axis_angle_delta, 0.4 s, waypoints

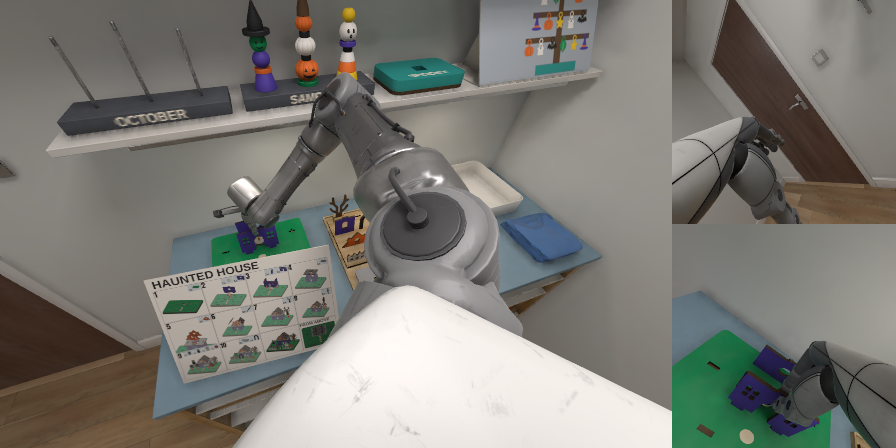R 640 -421 904, -13 10 -99, 76 -63 -16, 0, tips 17 42 134, 18 57 136, 7 48 68, -11 47 60. L 521 354 1042, 46 0 -89, -89 0 -46, 104, tips 9 10 133, 25 -112 135, 6 -113 135, -11 -113 131. Base. Head -58 47. Camera 97 -67 1570, 36 -58 -73, -85 -53 0

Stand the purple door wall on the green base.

right position: -1.0 0.9 -0.2; rotation: -0.62 -0.78 0.00 9.1; thumb: 0.4 3.2 -1.5; index: 0.7 -3.2 -1.8; middle: 0.0 0.0 0.0; ring: 0.0 -0.1 0.0
left position: 0.0 0.0 0.0
base: 0.0 0.0 0.0
